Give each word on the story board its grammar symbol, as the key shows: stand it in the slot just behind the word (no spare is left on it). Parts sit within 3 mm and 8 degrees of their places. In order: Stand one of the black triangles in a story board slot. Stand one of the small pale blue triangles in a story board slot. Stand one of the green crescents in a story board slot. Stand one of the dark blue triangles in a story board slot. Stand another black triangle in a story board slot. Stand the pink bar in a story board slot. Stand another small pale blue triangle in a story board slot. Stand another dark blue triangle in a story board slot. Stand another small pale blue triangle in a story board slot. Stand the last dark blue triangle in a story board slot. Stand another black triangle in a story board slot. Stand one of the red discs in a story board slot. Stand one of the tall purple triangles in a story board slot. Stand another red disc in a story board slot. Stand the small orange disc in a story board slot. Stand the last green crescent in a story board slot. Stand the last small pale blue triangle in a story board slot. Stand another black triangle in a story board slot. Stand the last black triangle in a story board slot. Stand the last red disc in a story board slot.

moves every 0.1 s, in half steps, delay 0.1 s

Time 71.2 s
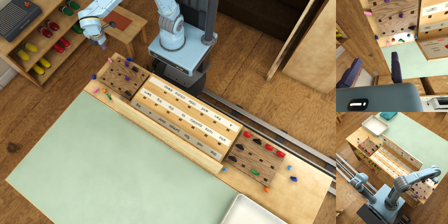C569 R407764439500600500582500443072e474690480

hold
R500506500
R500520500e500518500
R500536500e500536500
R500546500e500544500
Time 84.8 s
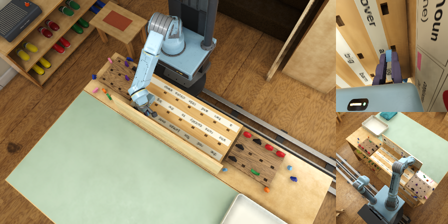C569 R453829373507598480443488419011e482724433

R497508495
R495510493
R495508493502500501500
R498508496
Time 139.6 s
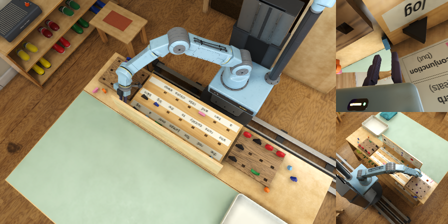C569 R420829393479585451572479433025e500743428

R501482496500504497475
R501466493499512492500
R499470494500530482500
R499486494502548473500
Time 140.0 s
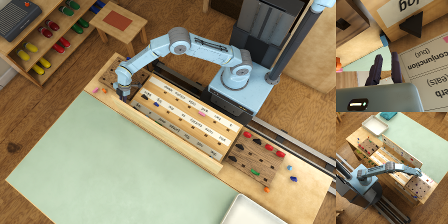C569 R421825392480585452568477431016e501741427

R499492494502558470500
R499492494502560470500
R499494494502560470500
R501496493502560473500
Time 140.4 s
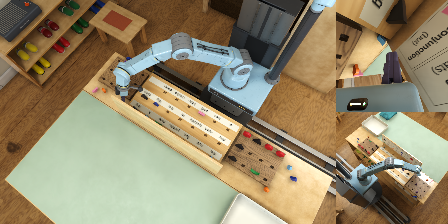C569 R420822391481590461524466409000e504740414

R501498493502562476500
R499498494502562476500
R499500494502562476500
R501500496504560480500
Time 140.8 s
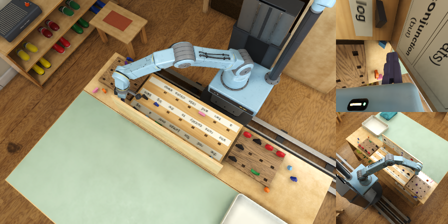C569 R421821389483594471474467409000e505743405

R501508493502546486500
R501516493502530491500
R498514496501514496500
R500504497
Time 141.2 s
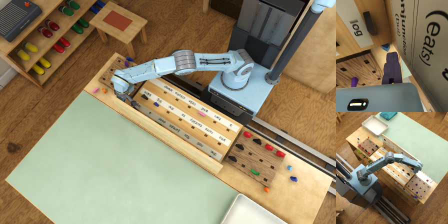C569 R421823388484596477445472421000e505745399

hold
R499500502500500500500
R500498500500498500524
R500488503500490503500
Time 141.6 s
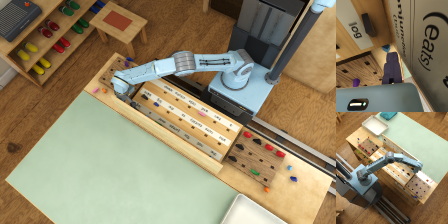C569 R421824388484596477445472421000e505745400

R499478507499480507500
R499482507498462512500
R501494506497446516500e497486531
R501504506498438522500
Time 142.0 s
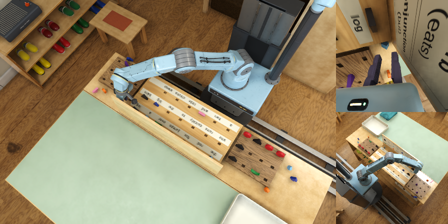C569 R420820389483595474459470414024e505743403

R499508507498438524500
R499508510498438524500
R499508510498438524500
R499510507499440526500
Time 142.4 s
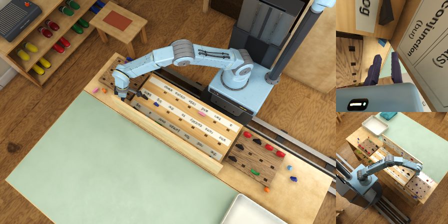C569 R420822391482592465508466406024e504741412

R499510507500440528500
R499510507498442530500
R499512507498446530500
R501520506499462523500
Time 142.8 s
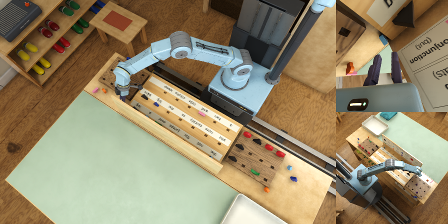C569 R420824392481587455559474424024e501741425

R501526506500480513500
R502518504
R502506501
R500500500500500500500
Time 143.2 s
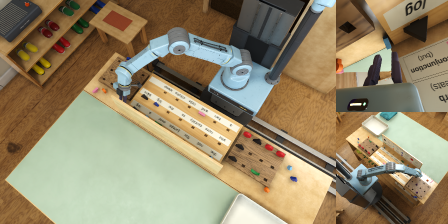C569 R420828393480585452571479433024e500742428

hold
R499498502500500500476
R498482499500502497500
R495466496502504491500
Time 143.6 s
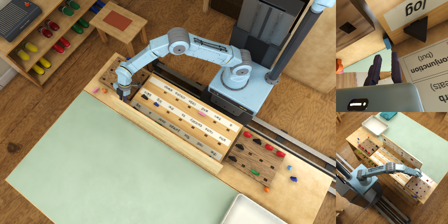C569 R420828393480586452571479433021e500742428

R497468495506514474500
R497480495512526455500
R495488493515530450500
R494490492517528454500
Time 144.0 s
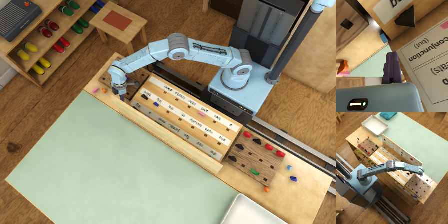C569 R419822392495591459555468423000e499745422

R491498489510516472500
R487510487503506490500
R492510491
hold
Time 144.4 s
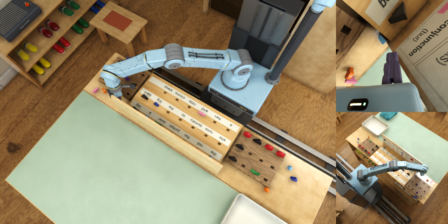C569 R417822390506593465541465416000e494755416

hold
hold
R506492508500500500524
R513488513499498502500
R513498513492486519500
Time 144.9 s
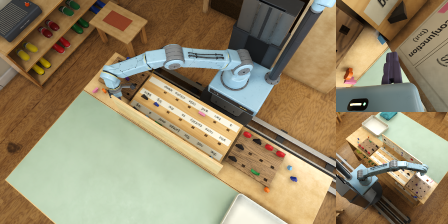C569 R418821391506593464541465416007e494753417

R509516511485474537500
R506520508483468548500
R503520505486470551500
R503524505490478536500
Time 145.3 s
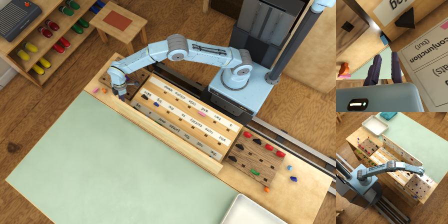C569 R420823393491589456561470427024e499745423

R503526505495490519500
R502520501
R502506501
hold
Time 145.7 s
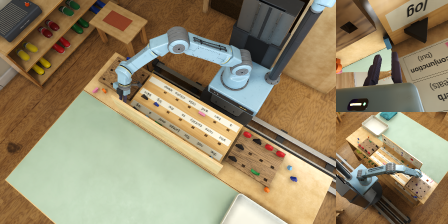C569 R420828394480585451573479435024e500743429

hold
R506482518504504495500
R512466542506512490500
R524474577510524482500
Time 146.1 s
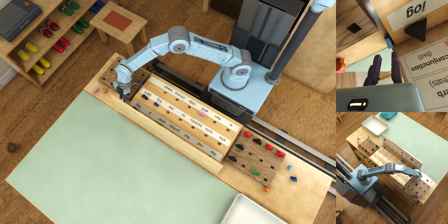C569 R422825398481586453569478431024e502740429

R534494609515534476500
R538502623516538474500e520476504
R536502629519542474500e514484502
R524506630521544475500
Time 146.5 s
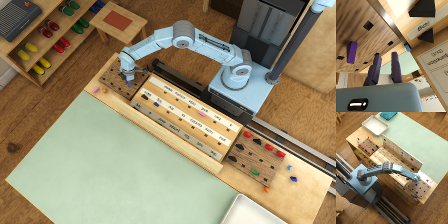C569 R429824420486593466547476415024e505735431

R511510634522544477500
R491514633522544480500
R473518629524544481500
R464518624524544484500
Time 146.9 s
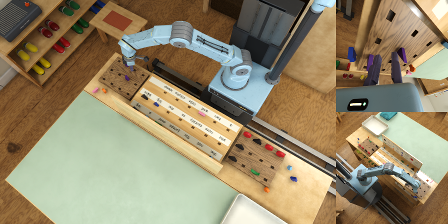C569 R428826451494599487509487401024e501741434

R463520615522542487500
R472526583516530493500
R484532547508516496500
R494522516504506498500
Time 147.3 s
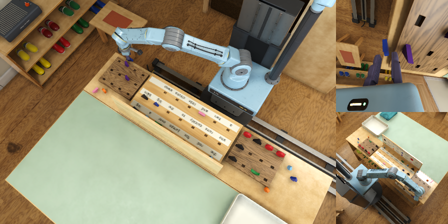C569 R423831469500600499487499401024e494751438

hold
hold
R500500500
R500502500
R502516501500504500500
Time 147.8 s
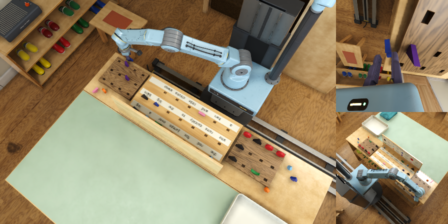C569 R423833470500600500485500401024e493754438

R503530503500510500500
R502536501
R502532501
R502524501
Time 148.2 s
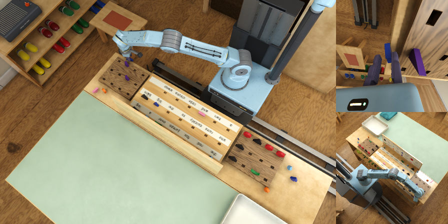C569 R423838470500600500481500402024e492756438

R502514504
hold
hold
R500500500500500500476
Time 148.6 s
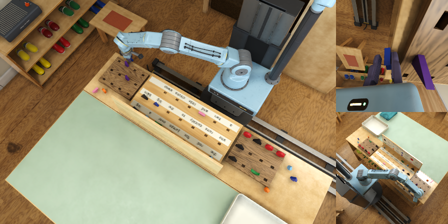C569 R423842471500600500481500402024e491758439

hold
hold
hold
hold
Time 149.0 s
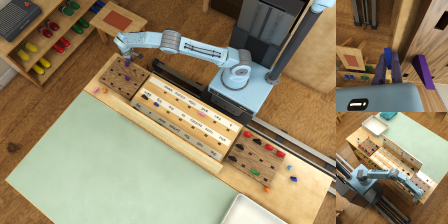C569 R423842471500600500481500402012e491758439

hold
hold
hold
R504474495
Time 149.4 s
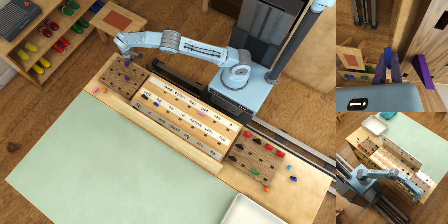C569 R423842471500600500481500402011e491758439

R513450485498502499500
R542450457492506488500
R569472427485510474500
R584484409480512468500
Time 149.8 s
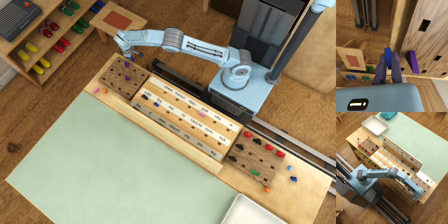C569 R427834467503600497478498402011e494751436

R589490403480514465500
R592494402481512463500
R592494402483512465500e521476460
R592494402483512465500
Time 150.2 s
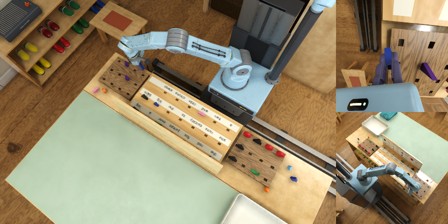C569 R446831447526595482468491406011e499744429

R591492401483512465500
R591490404484512463500
R590492405485510464500
R589492403485510464500
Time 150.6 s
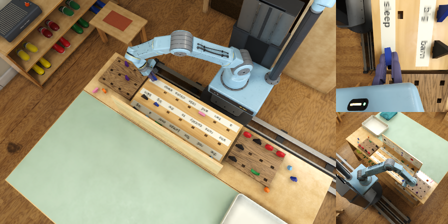C569 R465830426546583468457489411011e504739421

R589490403485510462500
R587490406485508462500
R588490407487508463500
R587490408488508464500
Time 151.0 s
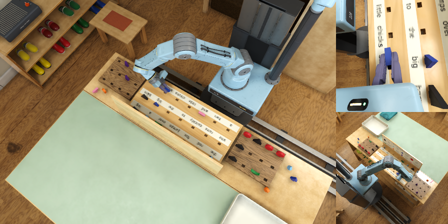C569 R486827402565561455447493415011e508736414

R580494413490506465500e505506463
R557508438492504475500e496516468
R532520464494502485500
R514516486
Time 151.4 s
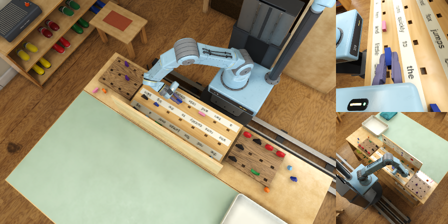C569 R501828387574544448443499418011e508738408

R504506495500500497500
hold
hold
hold
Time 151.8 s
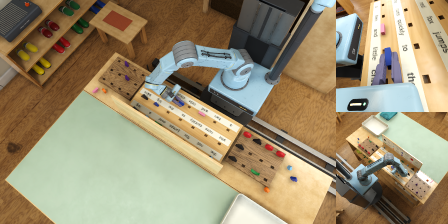C569 R502829386575542448443500418011e507739407

R500504500
R500510500498500499500
R498512499
R497510500498500499500
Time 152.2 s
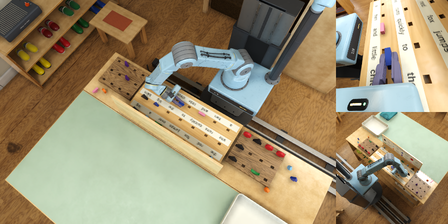C569 R501831385575541448443500418011e506740407

R500510500
R500512500
R500510500
R500510500
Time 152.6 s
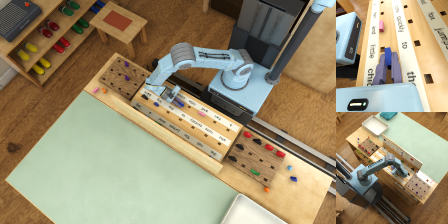C569 R501833386575540448443500418011e504742407

hold
R500500500
hold
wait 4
R500500500500500500511
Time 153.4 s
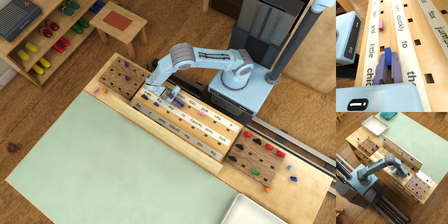C569 R501833386575540448443500418011e504742407

hold
hold
hold
hold
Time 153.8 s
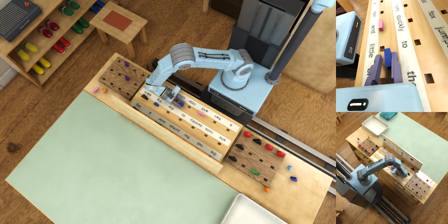C569 R501833386575540448443500418022e504742407

R500500497
R500498497
R500480497
R498454499
R503450497505500509500
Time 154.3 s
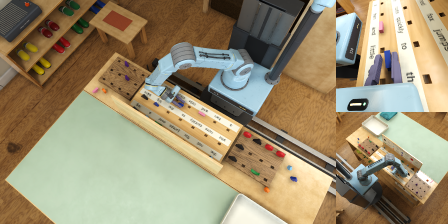C569 R501829385575540448443500418022e507739408

R508464496516500521500
R508482496526500537500
R503496497533500548500
R501502498538500555500
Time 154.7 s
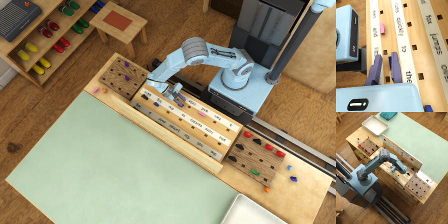C569 R502824384562566457443500418022e522727402

R500504500539500556500
R500502500539500556500
R498502499538500555500
R500502500534500552500
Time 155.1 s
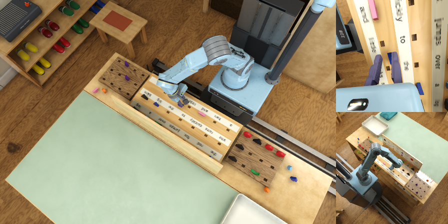C569 R502824384528594480443500418022e543716395

R499502502534500549500
R500500500532500545500
R500500500529500543500e571496468
R499498502529500543500e566502464
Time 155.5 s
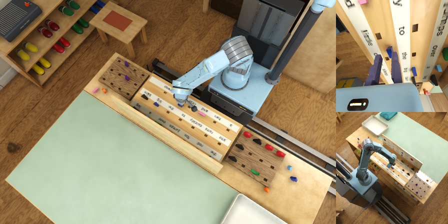C569 R502824384498600501443500418022e557714391

R499498502531500541500e569512451
R500500500532500545500e580530429
R500502500532500545500e591550409
R501506498526500537500
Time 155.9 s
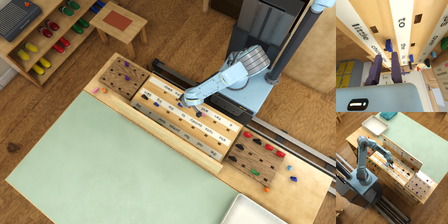C569 R502824385464590525443500418022e577719376

R503514497518500525500
R501514498510500513500
R500506500
hold
